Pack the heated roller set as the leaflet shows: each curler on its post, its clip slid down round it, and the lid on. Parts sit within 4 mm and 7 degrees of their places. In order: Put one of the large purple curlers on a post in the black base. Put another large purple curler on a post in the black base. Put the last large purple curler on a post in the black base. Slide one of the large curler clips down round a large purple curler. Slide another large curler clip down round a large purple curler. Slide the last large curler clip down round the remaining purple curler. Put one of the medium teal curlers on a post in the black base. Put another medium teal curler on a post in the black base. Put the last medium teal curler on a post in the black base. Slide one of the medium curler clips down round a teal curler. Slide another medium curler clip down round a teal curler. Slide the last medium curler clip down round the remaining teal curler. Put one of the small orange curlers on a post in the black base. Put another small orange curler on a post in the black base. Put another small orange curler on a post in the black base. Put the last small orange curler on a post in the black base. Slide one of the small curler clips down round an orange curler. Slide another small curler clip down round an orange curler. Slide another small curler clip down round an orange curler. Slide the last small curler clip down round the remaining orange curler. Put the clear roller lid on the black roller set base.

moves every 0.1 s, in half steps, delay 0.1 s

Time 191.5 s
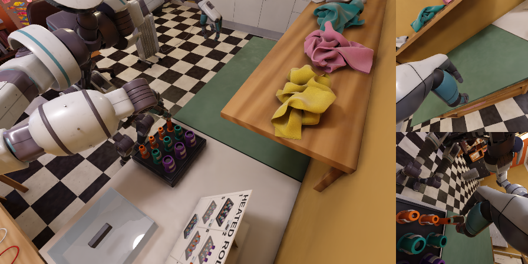C551 R458639393544586525451500587012t521534653i523578655m509555579e357585301 L514619511500600500414500551022t521472653i522413655m509445593e441598623

hold
hold
hold
R502508502500504500500
R504514502502508500500
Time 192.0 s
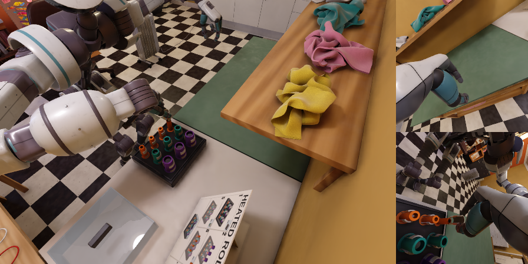C551 R458639393544587524451500587012t521534653i523578655m509555579e357585301 L514619511500600500414500551022t521472653i522413655m509445593e441598623

R504514502
R502512500500504500500
R500514500
R498516500
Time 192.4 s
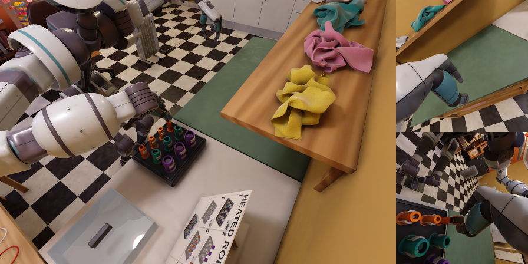C551 R459642393544587523454500589012t521534653i523578655m509555579e357586301 L514619511500600500414500551022t521472653i522413655m509445593e441598623

R500526500
R500536500
R500542500
R500540500
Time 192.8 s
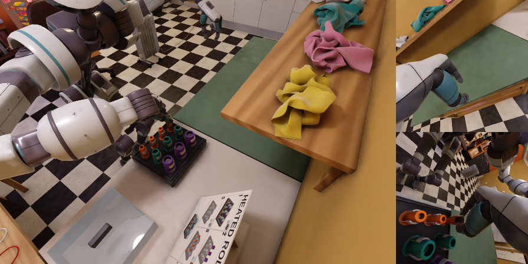C551 R459649393544587523455500589012t521534653i523578655m509555579e357587301 L514619511500600500414500551022t521472653i522413655m509445593e441598623

R500536500
R500532500
R500526500
R500518500
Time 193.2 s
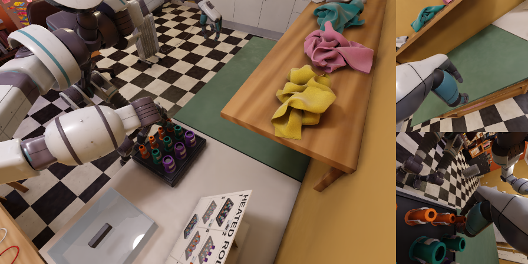C551 R459656393544587523455500589012t521534653i523578655m509555579e358590301 L514619511500600500414500551022t521472653i522413655m509445593e441598623

R500508500
hold
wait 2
Rt501506499i501495499
Rt500499500i500499500
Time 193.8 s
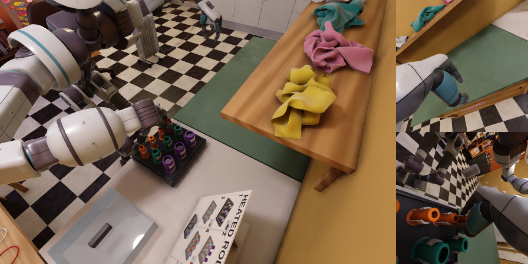C551 R459657393544587523455500589014t521533653i523578655m509555579e358591301 L514619511500600500414500551022t521472653i522413655m509445593e441598623

R500500500i500501500
hold
Rt500499500i500501500
R500498500i500501500
R500486500t500495500i499505500m500500501e498502500
R500470496t501494500i499508500m500499507
R494460484t500496500m500498509
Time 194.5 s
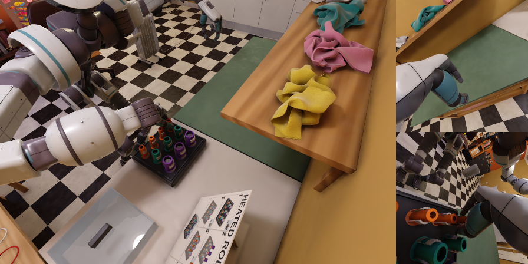C551 R459655393544587523455500589019t521530653i523582655m509555580e358591301 L514619511500600500414500551022t521472653i522413655m509445593e441598623

R489454472t501500500m500499509 L500500500
R487444468m499501507
R489440472t500501500
R494460484
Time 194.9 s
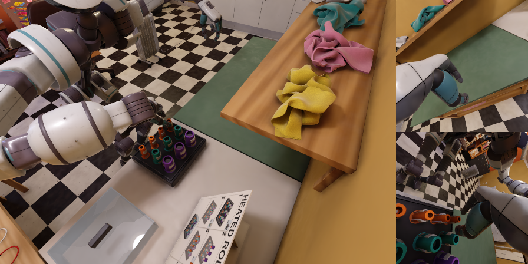C551 R456645388545587523455500589023t522528653i522588655m509554591e352588300 L514619511500600500414500551022t521472653i522413655m509445593e441598623

Rm500500501
R502500500m500500501
hold
hold
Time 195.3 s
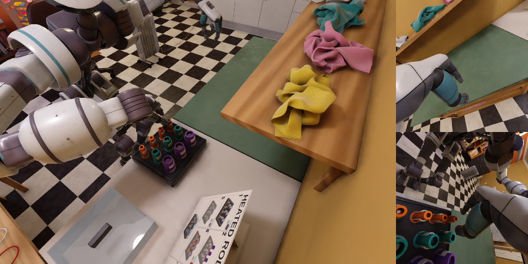C551 R456641386544587523455500589023t521528653i522588655m508554592e350586300 L514619511500600500414500551022t521472653i522413655m509445593e441598623

hold
Rt500499500i500502500m500500501
Rt500491502i501512502m499501514
Rt500476502i502524502m498512538
Rt500465500i503533499m498547556
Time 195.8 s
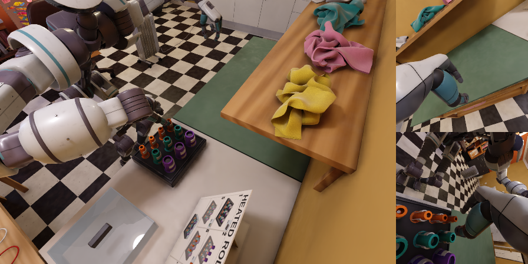C551 R456641386544587523455500589032t521523654i523596656m508554601e350586300 L514619511500600500414500551022t521472653i522413655m509445593e441598623

Rt501471498i505525498m498572545
Rt500481496i506517496m499562521
Rm500531503
Rm500511500
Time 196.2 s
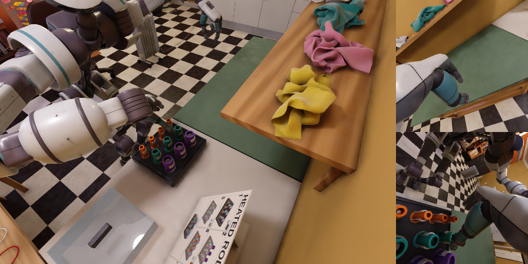C551 R456641386544587523455500589116t522489653i529625655m505624655e351586300 L514619511500600500414500551022t521472653i522413655m509445593e441598623

Rm500504500
hold
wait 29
R496500490498498502500t500508502i500502500m500498500
R490502474498496502500t500511502i500498500m500494500
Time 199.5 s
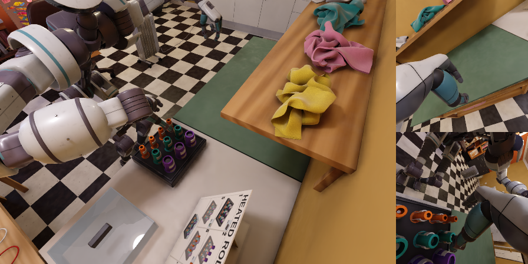C551 R456641386544587523455500589119t521487652i530624655m505630655e351586300 L514619511500600500414500551022t521472653i522413655m509445593e441598623

R481504450496494506500t500513501i500494499m500491500
R471506425496490510500t500512500i500491500m500490500e474508500
R464504403494488512500t500510499i500491499m500489500e468508499
R460506387492486516500t500510500i500490500m500489500e468504499
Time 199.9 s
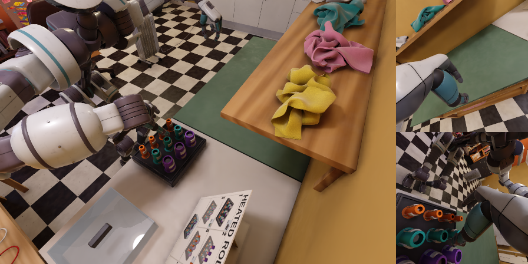C551 R452642377540589523450500587099t521501653i530618655m505622654e346586300 L514619511500600500414500551022t521472653i522413655m509445593e441597623

R456504379488484516500t500510500i500490500m500489500
R456504377488482516500t500511500i500490500m500489500
R454506377488484518500t500511500i500489500m500489500
R456506379486484518500t500510500i500489500m500489500
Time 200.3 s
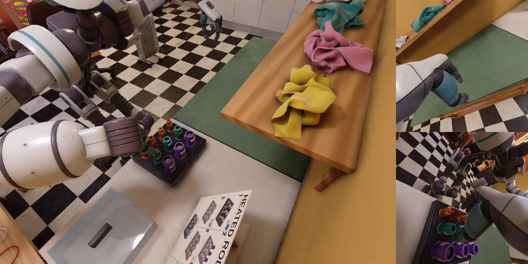C551 R443643352529593522440500580073t521514653i530606655m506608654e340587300 L514619511500600500414500551022t521472653i522413655m509445593e441598623

R454506379486484516500t500509500i500489500m500489500e494500502
R454504379486484516500t500508500i500489500m500489500e496500500
R454506379484484516500t500508500i500495500m500489500e500496500
R454506379484484514500t500501500i500495500m500495500e500482504
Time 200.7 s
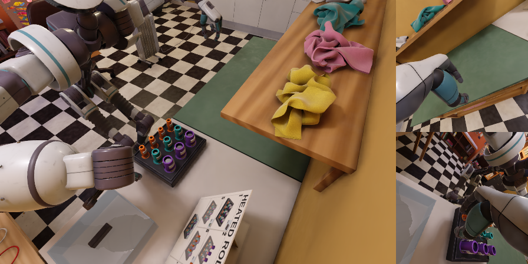C551 R433644326517597517431499573047t521525653i530592655m506593655e337586300 L514619511500600500414500551022t521472653i522413655m509445593e441598623

R454504379484484514500t500502500i500496500m500495500e504480502
R454504379482484514500t500499500i500498500m500499500e506464504
R456508387482484514500t500505499i500497499m500498499e512456504
R462502399484486512500t500502500i500499500m500499500e512450506
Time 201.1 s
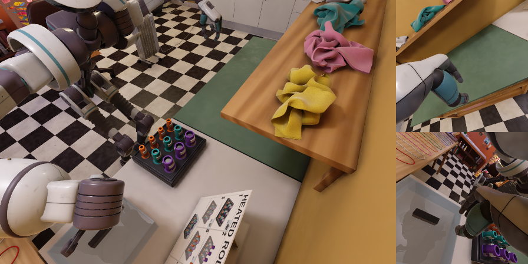C551 R423646301507599509423500564038t521528653i530586655m506586655e337582301 L514619511500600500414500551022t521472653i522413655m509445593e441597623

R469502421488488510500t500502500i500498500e514456506
R477502444490492506500t500505499i500496499m500498499e508462506
R489502468492496504500t500501500i500499500m500499500
R496500486494498502500t500499500i500501500m500500501
